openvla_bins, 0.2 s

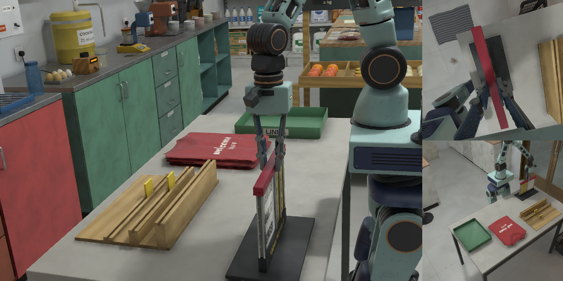R 138 47 1190, 7 94 32, -95 -4 31, 21. Base. Camera 1498, -7 -94 -33

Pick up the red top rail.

128 133 129 128 128 128 0 128 128 128
